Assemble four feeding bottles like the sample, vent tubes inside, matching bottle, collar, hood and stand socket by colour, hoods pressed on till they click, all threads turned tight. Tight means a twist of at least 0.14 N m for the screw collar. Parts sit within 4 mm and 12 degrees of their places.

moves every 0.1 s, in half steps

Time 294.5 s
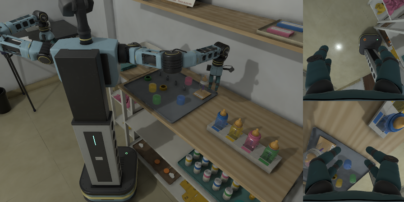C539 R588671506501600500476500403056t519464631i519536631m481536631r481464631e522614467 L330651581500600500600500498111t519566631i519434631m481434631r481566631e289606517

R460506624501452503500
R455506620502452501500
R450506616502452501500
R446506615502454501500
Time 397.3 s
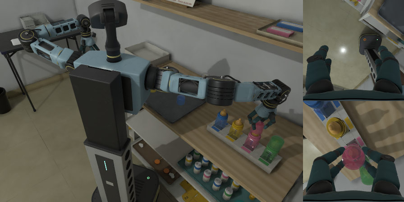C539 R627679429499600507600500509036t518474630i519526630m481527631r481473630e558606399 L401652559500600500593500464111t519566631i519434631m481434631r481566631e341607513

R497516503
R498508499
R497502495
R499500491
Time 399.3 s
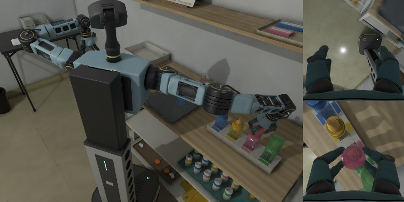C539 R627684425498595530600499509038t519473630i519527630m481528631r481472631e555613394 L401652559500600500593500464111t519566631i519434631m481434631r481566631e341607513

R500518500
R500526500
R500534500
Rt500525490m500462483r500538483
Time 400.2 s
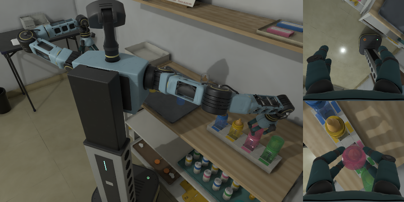C539 R627684425499595530600498509038t520474630i519528630m481529630r481473630e556614395 L400652559500600500593500464111t519566631i519434631m481434631r481566631e341607513

R502498501
R502492501
R499488502
R497488501
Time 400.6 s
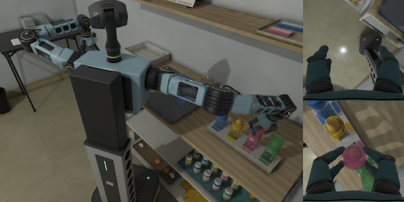C539 R627684425497595530600500509038t520474630i519528630m481529630r481473630e555613394 L401651558500600500593500464111t519566631i519434631m481434631r481566631e341607513

hold
hold
hold
hold
R498502499
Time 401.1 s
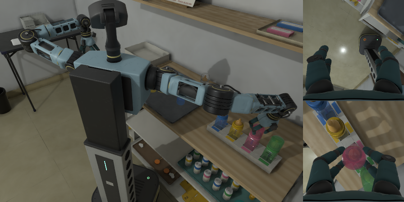C539 R627683425498595530600500509038t520474630i519528630m481529630r481473630e555613394 L401651559500600500593500464111t519566631i519434631m481434631r481566631e341607513

R497506501
R497510501
R497508501t499518494i500470489m500470489r500529489
Rt500506499i500489498m500489498r500510498
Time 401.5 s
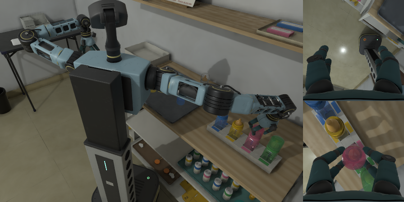C539 R627684425498595530600500509039t519473630i519529631m481529630r481472630e556613394 L401651559500600500593500464111t519566631i519434631m481434631r481566631e341607513

Rt500499500i500501500m500501500r500499500
R498502499t500497500i500503500m500503500r500497500
Rt500496500i500505500m500505500r500496500
Rt499493500i500507500m500507500r500493500
Rt499493501
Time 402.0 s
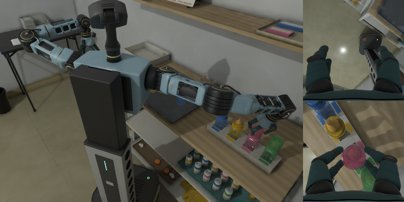C539 R627684425497595531600500509049t519469630i519534631m481534631r481468630e556614394 L401652559500600500593500464111t519566631i519434631m481434631r481566631e341607513

Rt499495501i500503501m500502501r500496501
R498496499t500498501
R498478499i500499500
R497454501i500499500
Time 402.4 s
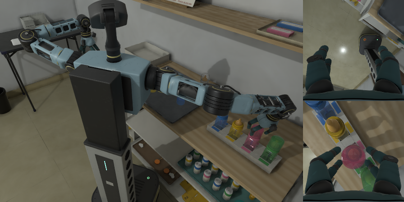C539 R627683425497595531600500509057t519464631i519537631m481536631r481464631e556613394 L401652559500600500593500464111t519566631i519434631m481434631r481566631e341607513

R488426511498500499500
R475410525498498499500
R452424552496496499500
R430450574496494501500
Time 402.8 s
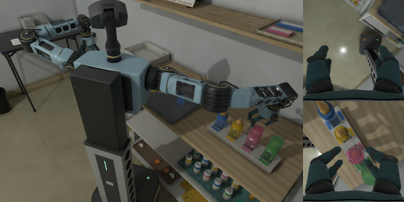C539 R624670429498596529600499509056t519464631i519536631m481536631r481464631e552608393 L401652559500600500593500464111t519566631i519434631m481434631r481566631e341607513

R413482592494494500500
R409502599496494501500
R407514600496494501500
R407518600496494501500
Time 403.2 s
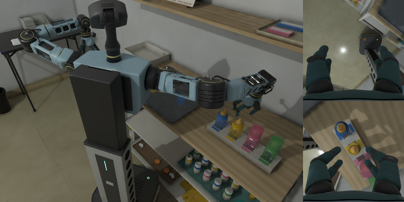C539 R609669445497597525599499513056t519464631i519536631m481536631r481464631e547603392 L401652559500600500593500464111t519566631i519434631m481434631r481566631e341607513

R407518598496494501500
R407520600496494501500
R407520600496494501500
R407520600496496501500
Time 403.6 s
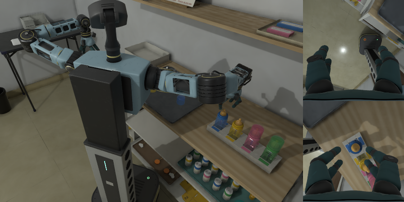C539 R594672462497598521599500516056t519464631i519536631m481536631r481464631e548600394 L401652559500600500593500464111t519566631i519434631m481434631r481566631e341607513

R407518600496496501500
R405520599496494501500
R405520599497494501500
R407520600497494501500
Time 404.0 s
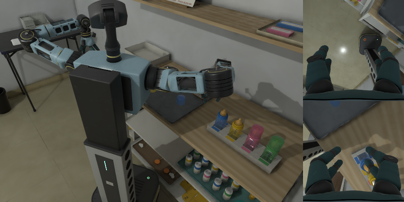C539 R578676479497598517598500519056t519464631i519536631m481536631r481464631e556599401 L401652559500600500593500464111t519566631i519434631m481434631r481566631e341607513

R407520598498494499500
R407520600496494499500
R407520600496494499500
R407518600496496501500
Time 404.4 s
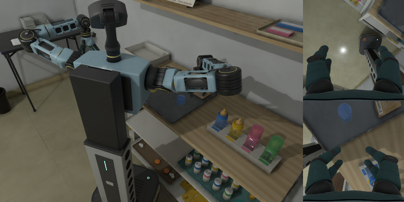C539 R562679497497599514597500523056t519464631i519536631m481536631r481464631e571607415 L401652559500600500593500464111t519566631i519434631m481434631r481566631e341607513

R407518598497496501500
R407518598498496499500
R407518598496496499500e511688661
R405518599496494499500e481654668
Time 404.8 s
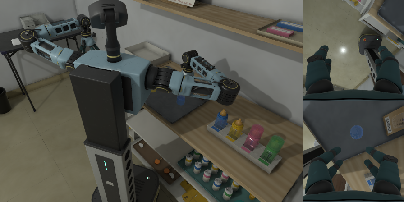C539 R547682514497599511597501525056t519464631i519536631m481536631r481464631e580638439 L401652559500600500593500464111t519566631i519434631m481434631r481566631e341607513

R403518599494494498500e460612668
R403518599497494497500e454564655
R403518597497494497500e453524645
R406518596497492497500e448504634
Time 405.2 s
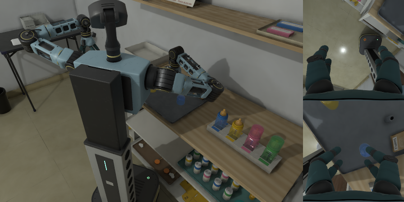C539 R531686531498600507596500528056t519464631i519536631m481536631r481464631e573653466 L401652559500600500593500464111t519566631i519434631m481434631r481566631e341607513

R408518596496492499500e442490626
R408518596496494499500e434486619
R410522597496494499500e425486608 Le501494498
R411530593496494499500e415494599
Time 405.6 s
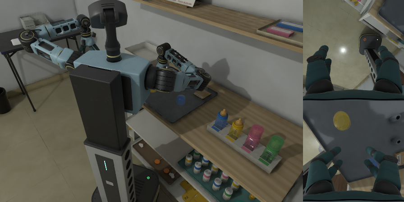C539 R515689548499600503595500531056t519464631i519536631m481536631r481464631e562651488 L401652559500600500593500464111t519566631i519434631m481434631r481566631e341608513

R420548585498494499500
R430564572498494499500
R454570550498494499500
R474564527498494499500
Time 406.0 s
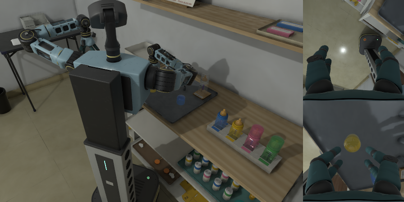C539 R502698561500600500594500534056t519464631i519536631m481536631r481464631e548652500 L401652559500600500593500464111t519566631i519434631m481434631r481566631e341607512

R492542510
R500522500
hold
hold
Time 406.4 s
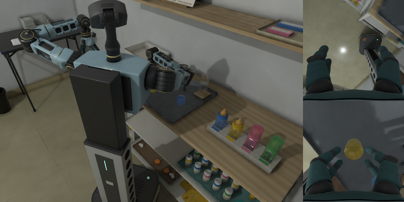C539 R501704563500600499593500536056t519464631i519536631m481536631r481464631e545654501 L401652559500600500593500464111t519566631i519434631m481434631r481566631e341607512

hold
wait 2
R503500499
hold
R503500499
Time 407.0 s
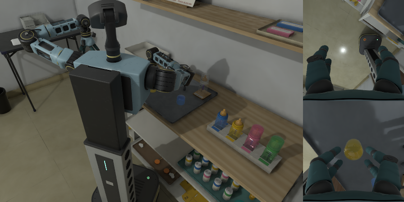C539 R501704563500600499593500536056t519464631i519536631m481536631r481464631e546654501 L401652559500600500593500464111t519566631i519434631m481434631r481566631e341607512

hold
hold
R501512496
R501528496
R502540494
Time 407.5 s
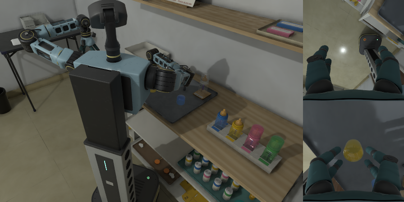C539 R502707563500600499593500536056t519464631i519536631m481536631r481464631e545655500 L401652559500600500593500464111t519566631i519434631m481434631r481566631e341607512

R501542496
R501532496
R501518498
hold
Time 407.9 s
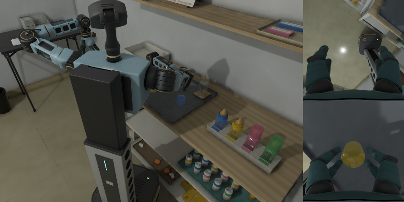C539 R502712563500600499593500536056t519464631i519536631m481536631r481464631e545657500 L401652559500600500593500464111t519566631i519434631m481434631r481566631e341607512

hold
hold
Rt500505500i500495500m500495500r500505500
hold
Rt500505500i500495500m500495500r500505500
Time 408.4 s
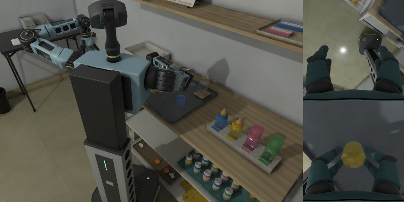C539 R501712563500600499593500536048t519468631i519532631m481532632r481467631e545657500 L401652559500600500593500464111t519566631i519434631m481434631r481566631e341607512

Rt500505500i500495500m500495500r500505500
Rt500505500i500495500m500494500r500505500
Rt500505500i500495500m500494500r500505500
Rt500501499i500498499m500497499r500502499
Rt500511497i500483495m500483495r500517495
Rt500521493i500468488m500468487r500531488
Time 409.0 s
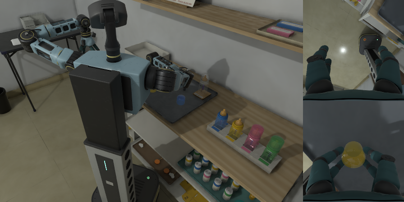C539 R501712563500600499593500536041t519471631i519529631m481529631r481471631e545657500 L401652559500600500593500464111t519566631i519434631m481434631r481566631e341607512

Rt500527490i500460482m500460481r500540482
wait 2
Rt499524491
Rr500536483
hold
